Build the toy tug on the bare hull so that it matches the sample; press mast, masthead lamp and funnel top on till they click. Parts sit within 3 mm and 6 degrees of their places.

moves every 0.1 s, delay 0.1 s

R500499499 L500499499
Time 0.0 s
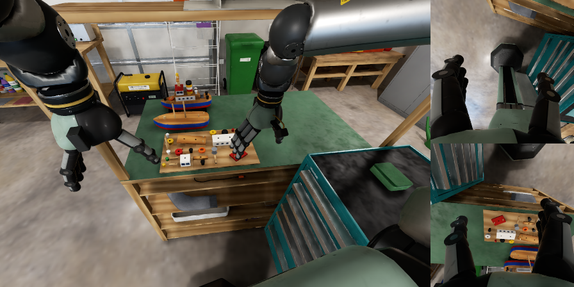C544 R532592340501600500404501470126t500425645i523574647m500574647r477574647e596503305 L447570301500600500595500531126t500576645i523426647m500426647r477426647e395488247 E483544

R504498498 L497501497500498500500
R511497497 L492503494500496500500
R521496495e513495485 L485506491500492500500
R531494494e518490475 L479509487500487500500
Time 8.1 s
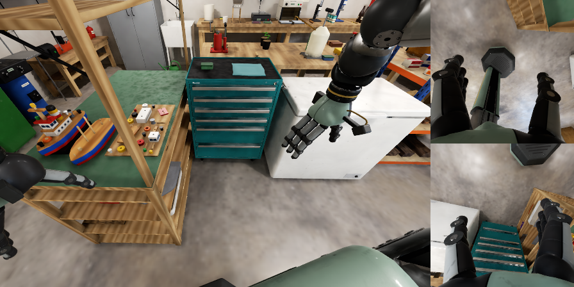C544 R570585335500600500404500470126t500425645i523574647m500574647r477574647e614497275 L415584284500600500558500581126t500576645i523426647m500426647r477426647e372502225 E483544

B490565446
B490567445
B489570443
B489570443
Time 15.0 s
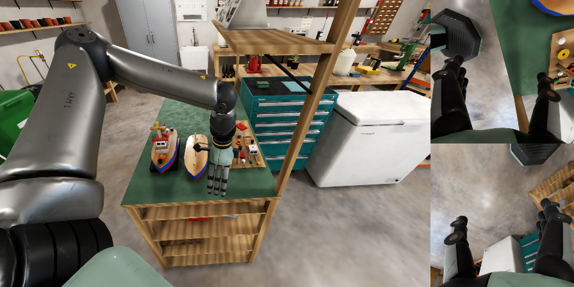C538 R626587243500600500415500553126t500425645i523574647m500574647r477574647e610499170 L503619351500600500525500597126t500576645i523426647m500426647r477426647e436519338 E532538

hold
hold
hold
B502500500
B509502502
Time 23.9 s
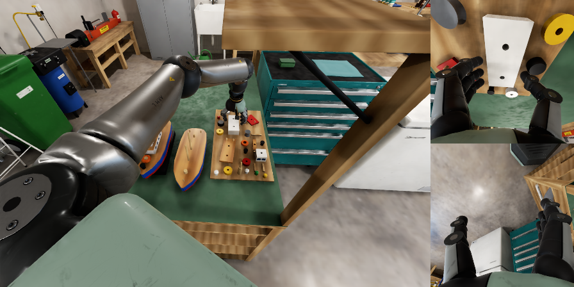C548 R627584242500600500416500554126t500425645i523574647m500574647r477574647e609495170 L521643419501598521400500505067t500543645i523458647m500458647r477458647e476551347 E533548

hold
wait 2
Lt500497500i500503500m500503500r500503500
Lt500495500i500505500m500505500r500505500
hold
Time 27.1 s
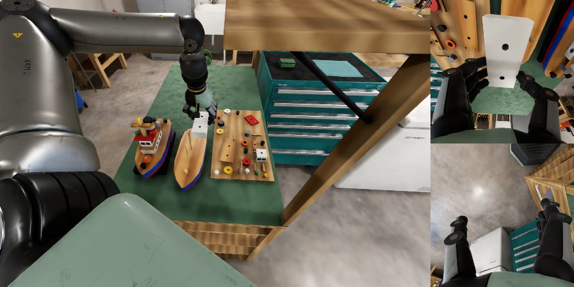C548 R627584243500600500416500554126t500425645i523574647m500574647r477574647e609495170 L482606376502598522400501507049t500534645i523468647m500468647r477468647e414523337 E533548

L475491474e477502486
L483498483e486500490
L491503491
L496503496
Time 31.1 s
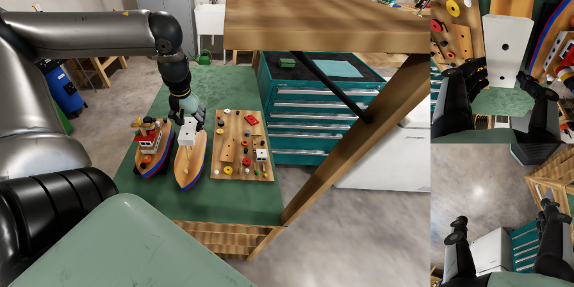C548 R627584243500600500416500554126t500425645i523574647m500574647r477574647e609495171 L473603364503598520400502507049t500534645i523468647m500468647r477468647e403525330 E533548

L495505499
hold
hold
hold
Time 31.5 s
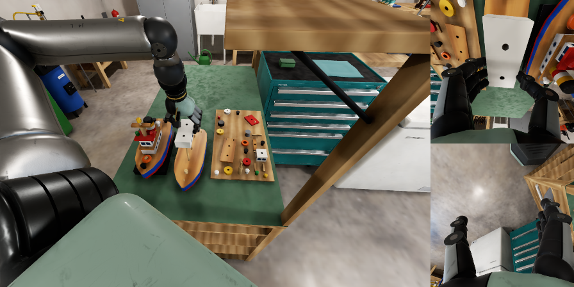C548 R627583243500600500416500554126t500425645i523574647m500574647r477574647e609495170 L471606364503598519400502506049t500534645i523468647m500468647r477468647e401527330 E533548

hold
L500499499
L502499499
L505499499e506493502
L506499498
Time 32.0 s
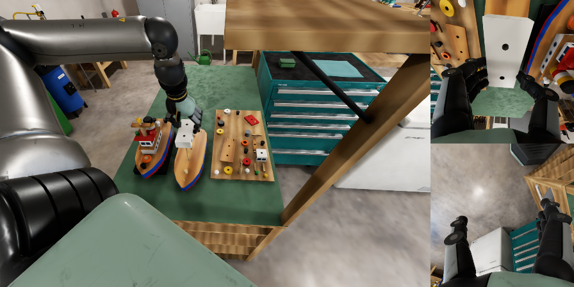C548 R627583243500600500416500554126t500425645i523574647m500574647r477574647e610495171 L472606364503598520400502506049t500534645i523468647m500468647r477468647e401527330 E533548

L504500498
L501503498
L500504499
L499504499
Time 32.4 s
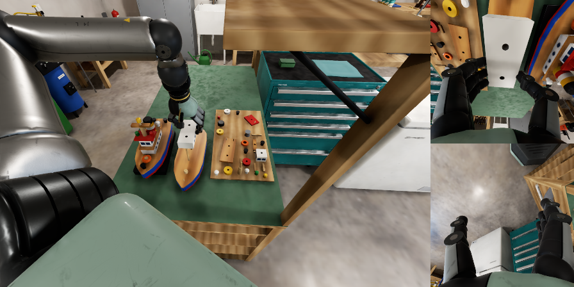C548 R627584243500600500416500554126t500425645i523574647m500574647r477574647e609495171 L473607364503598520400502506049t500534645i523468647m500468647r477468647e403526331 E533548

L499504499
L500505499t500483497
L500505499
L499499499
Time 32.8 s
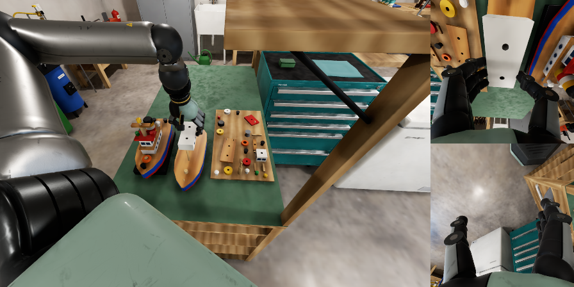C548 R627584243500600500416500554126t500425645i523574647m500574647r477574647e609495171 L473609364503598520400502506049t500534645i523468647m500468647r477468647e403526331 E533548

hold
L500499500
hold
hold
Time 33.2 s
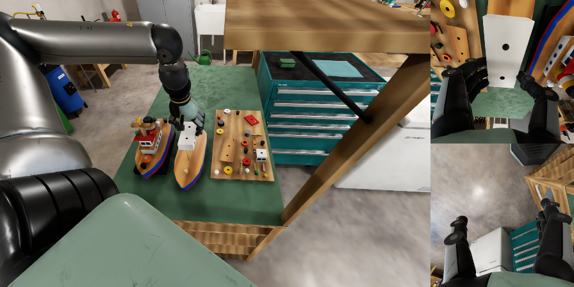C548 R627584243500600500416500554126t500425645i523574647m500574647r477574647e609495171 L473609364503598520400502506049t500534645i523468647m500468647r477468646e403526331 E533548

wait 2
L499500499
L499501499
L499503499
L499505499
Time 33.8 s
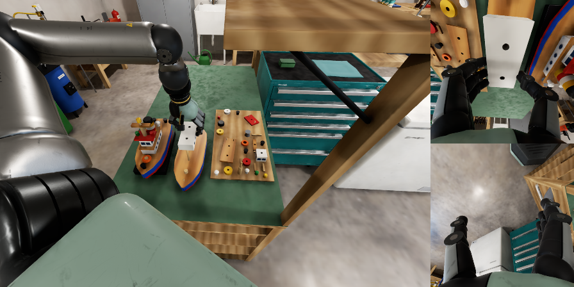C548 R627584243500600500416500554126t500425645i523574647m500574647r477574647e609495171 L473609364503598520400502506049t500534645i523468647m500468647r477468646e403527331 E533548

L499507499
L499499500
hold
hold
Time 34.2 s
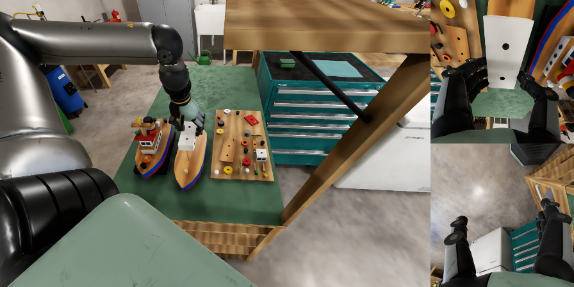C548 R627584243500600500416500554126t500425645i523574647m500574647r477574647e609495171 L473609364503598520400502506049t500535645i523468647m500468646r477468646e403527331 E533548

hold
hold
hold
L500493499
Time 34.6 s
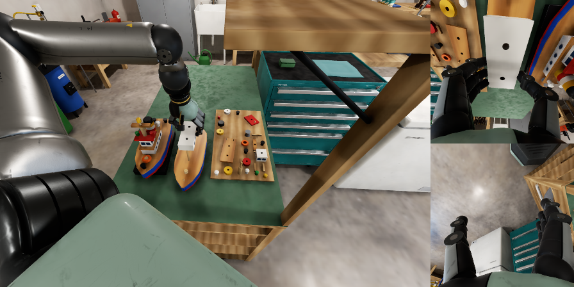C548 R627583243500600500416500554126t500425645i523574647m500574647r477574647e609495171 L473609364503598520400502506049t500535645i523468647m500468646r477468646e403527331 E533548

L500489499
L500488498
L499490498
hold
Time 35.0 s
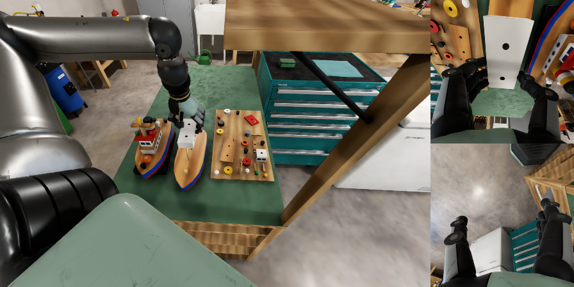C548 R627584243500600500416500554126t500425645i523574647m500574647r477574647e609495170 L473605364503598520400502506049t500535645i523468647m500468646r477468646e403526331 E533548

hold
hold
L501499499
L503499498498500500500
L505499497497500500500
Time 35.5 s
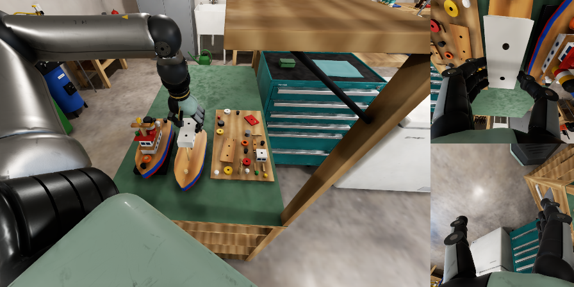C548 R627583243500600500416500554126t500425645i523574647m500574647r477574647e609495170 L474605364503598519400502506049t500535645i523468647m500468646r477468646e403525331 E533548

L506499497497499500500
L505500498498499500500
L502502499
L500503499
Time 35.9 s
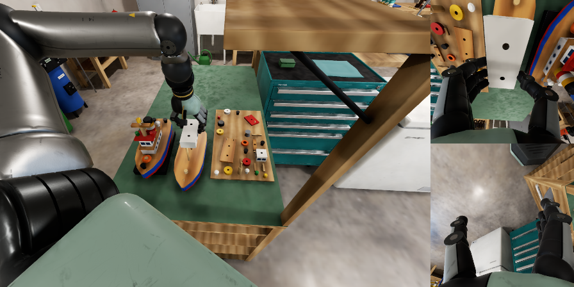C548 R627584243500600500416500554126t500425645i523574647m500574647r477574647e609495171 L476605363503599516400502505049t500535645i523468647m500468646r477468646e406524332 E533548

L499504498
L499505498
L499505499
L499504500
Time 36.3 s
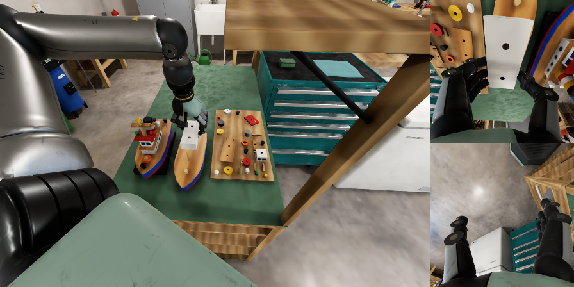C548 R627583243500600500416500554126t500425645i523574647m500574647r477574647e609495170 L476607363503599515400502505049t500535645i523468647m500468646r477468646e406525332 E533548

L500504499
L500505499
L499505499
L499498499
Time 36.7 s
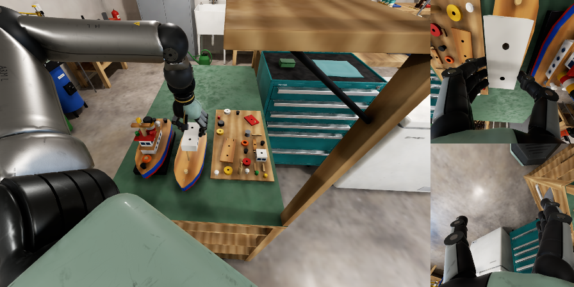C548 R627584243500600500416500554126t500425645i523574647m500574647r477574647e609495171 L476609363503599516400502505049t500535645i523468647m500468646r477468646e406526333 E533548

hold
hold
hold
hold
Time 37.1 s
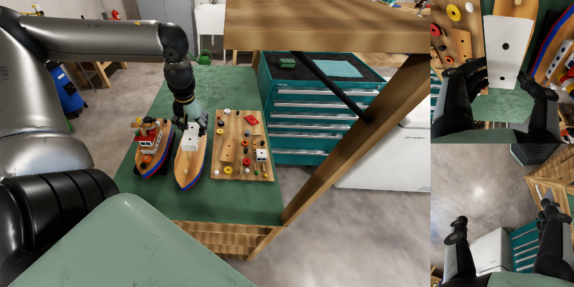C548 R627584243500600500416500554126t500425645i523574647m500574647r477574647e609495170 L476609363503599515400502505049t500535645i523468647m500468646r477468646e406526333 E533548

hold
hold
L500500499
L499501499
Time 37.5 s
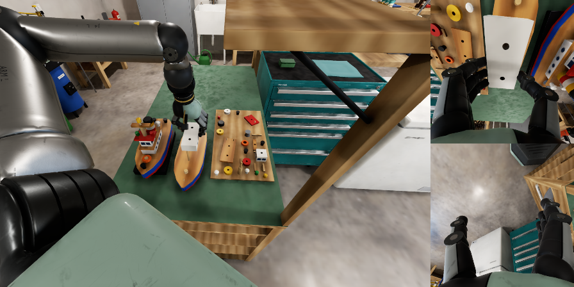C548 R627583243500600500416500554126t500425645i523574647m500574647r477574647e609495171 L476609363503599516400502505049t500535645i523468647m500468646r477468646e406526333 E533548

L499503499
L499505499
L499499500
L499499500
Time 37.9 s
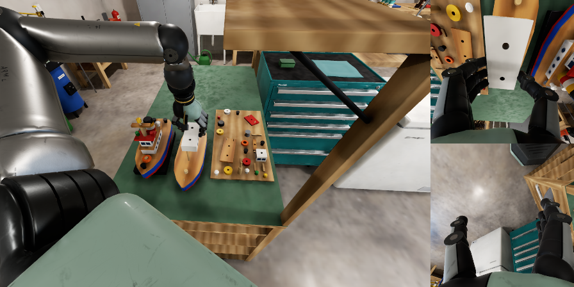C548 R627584243500600500416500554126t500425645i523574647m500574647r477574647e609495171 L476609363503599516400502505049t500535645i523468647m500468646r477468646e406526333 E533548

hold
hold
hold
hold
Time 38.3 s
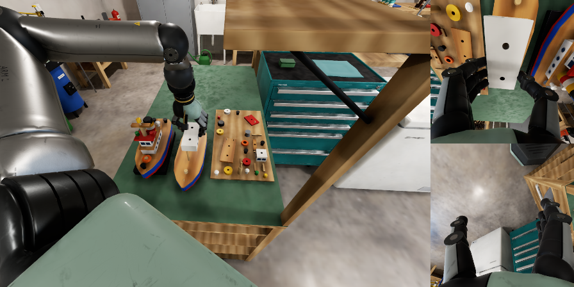C548 R627584243500600500416500554126t500425645i523574647m500574647r477574647e609495171 L476609363502599516400502505049t500535645i523468647m500468646r477468646e406526333 E533548

L499498499
L499493499
L500487499t500481495
L500486499
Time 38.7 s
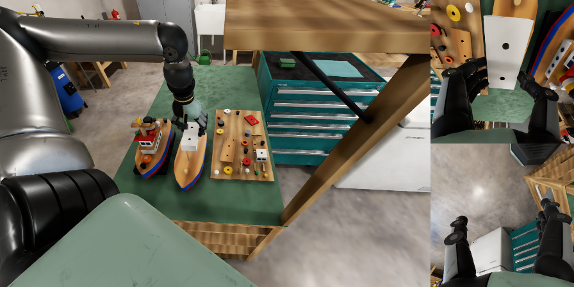C548 R627584243500600500416500554126t500425645i523574647m500574647r477574647e609495170 L476607363503599515400502505049t500535645i523468647m500468646r477468646e406525332 E533548

L499488498
L500493499
L500497499
hold
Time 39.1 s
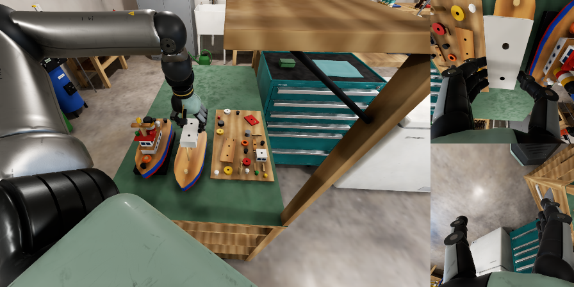C548 R627583243500600500416500554126t500425645i523574647m500574647r477574647e609495171 L476604363503599516400502505049t500534645i523468647m500468646r477468646e406524332 E533548

hold
L496496501499500499500
L491494502
L488498502499500499500e491503495
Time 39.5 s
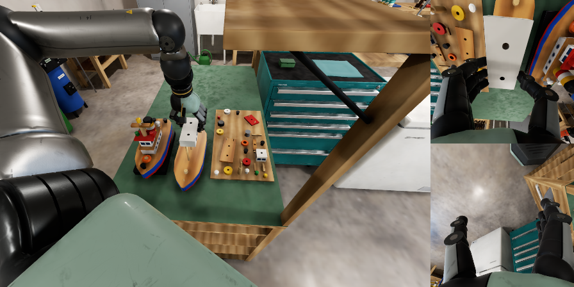C548 R627584243500600500416500554126t500425645i523574647m500574647r477574647e609495170 L475603364503599515400503505049t500534645i523468647m500468646r477468646e405525332 E533548

L487504503499499499500e490505495
L491506502
L495505500
hold
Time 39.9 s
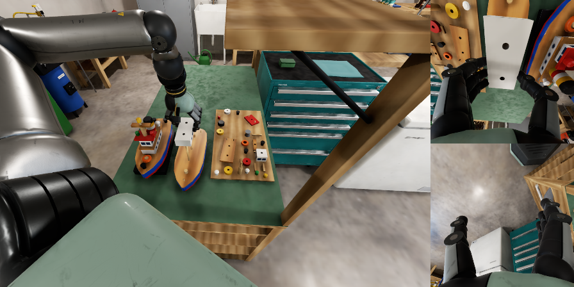C548 R627583243500600500416500554126t500425645i523574647m500574647r477574647e610495170 L471605365505599514400504504049t500534645i523468647m500468646r477468646e401527330 E533548

L500500499
hold
hold
hold
L500501499500501500500
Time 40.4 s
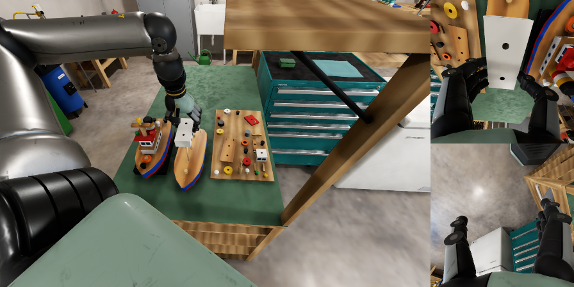C548 R627583243500600500416500554126t500425645i523574647m500574647r477574647e609495171 L471605365504599514400504504049t500534645i523468647m500468646r477468646e401527330 E533548

L501503498500502500500
L501504498500503500500
L501504498500503500500
L501504498
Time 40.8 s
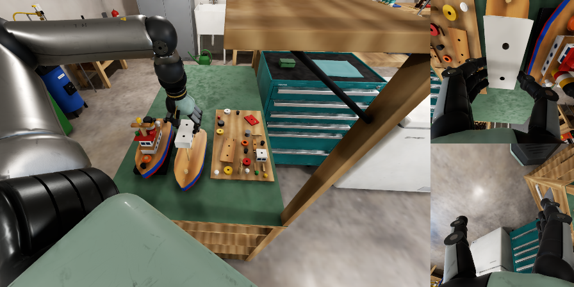C548 R627583243500600500416500554126t500425645i523574647m500574647r477574647e609495170 L471607364505599514400504508049t500534645i523468647m500468646r477468646e401528330 E533548

L501504498
L500505499
L499505499
L499504499
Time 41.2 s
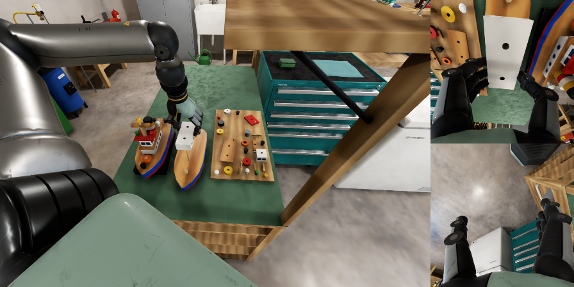C548 R627583243500600500416500554126t500425645i523574647m500574647r477574647e609495171 L472610364505599514400504508049t500534645i523468647m500468646r477468646e401529331 E533548

L499504499
L499505499
L499505499
L499505499
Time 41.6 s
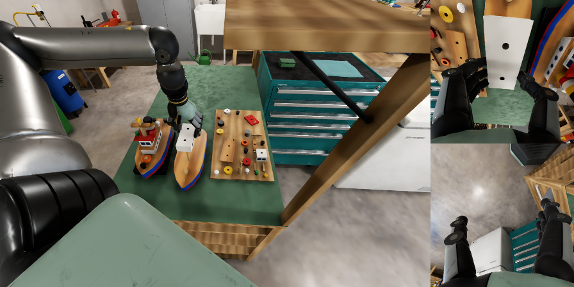C548 R627583243500600500416500554126t500425645i523574647m500574647r477574647e609495171 L471612364505599514400504508049t500534645i523468647m500468646r477468646e401530331 E533548

L499503499
hold
hold
L499505499
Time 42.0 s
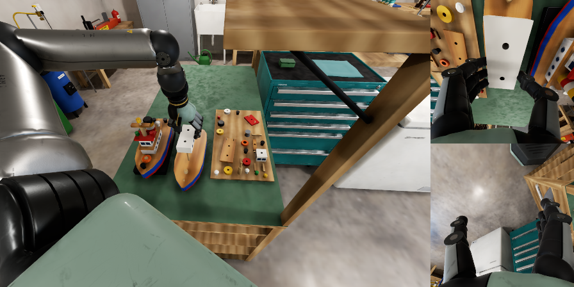C548 R627583243500600500416500554126t500425645i523574647m500574647r477574647e609495170 L471613364505599514400504508049t500534645i523468647m500468646r477468646e401530331 E533548

L499512499
L499519499
L499524499e503504504
L499525499
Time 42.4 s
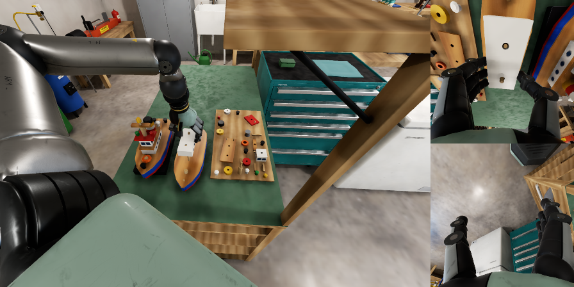C548 R627583243500600500416500554126t500425645i523574647m500574647r477574647e609495171 L471620364505599513400504508049t500534645i523468647m500468646r477468646e401532332 E533548

L500525499500501500500
L500525499e501515505
L500522499e502517505
L499516498e501512503
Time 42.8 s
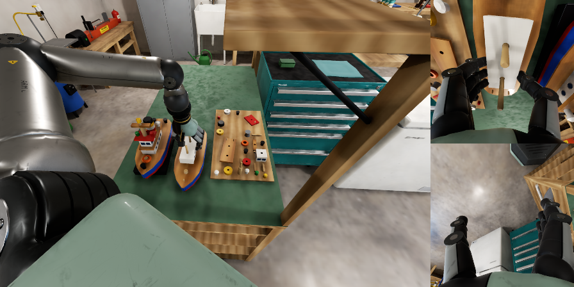C548 R627584243500600500416500554126t500425645i523574647m500574647r477574647e609495170 L471631364505599513400503509049t500534645i523468647m500468646r477468646e403536334 E533548

L500509499e500508502
L500503499e499505501
Le501501501
hold
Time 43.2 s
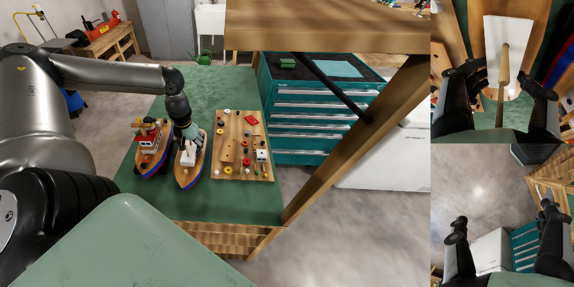C548 R627584243500600500416500554126t500425645i523574647m500574647r477574647e609495171 L472635364505599514400504509049t500534645i523468647m500468646r477468646e403540335 E533548

hold
L499501499t500491498i500505499m500505499r500505499
Lt500499500i500500501m500500501r500500501
Lt500501500i500499500m500499500r500499500
hold
Lt500501500i500499500m500499500r500499500
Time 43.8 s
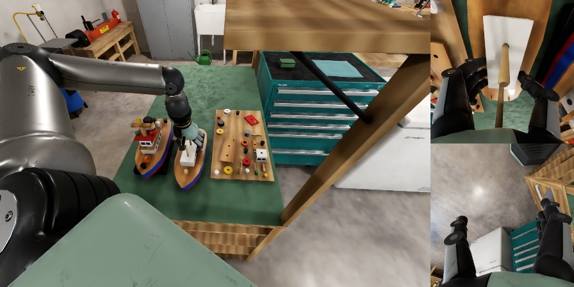C548 R627584243500600500416500554126t500425645i523574647m500574647r477574647e609495171 L471635364505599513400504509052t500536645i523466647m500466647r477466647e403540335 E533548

Lt500501500i500499500m500499500r500499500
L500499499t500505500i500495500m500495500r500495500
Lt500509500i500492500m500492500r500492500
Lt500509500i500491500m500491500r500491500
Lt500506500
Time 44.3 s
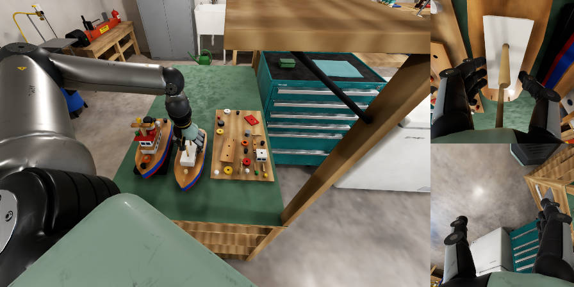C548 R627584243500600500416500554126t500425645i523574647m500574647r477574647e609495171 L472635364505599513400503509060t500540645i523462647m500462647r477462647e403540335 E533548

hold
hold
L499495499
L499486499
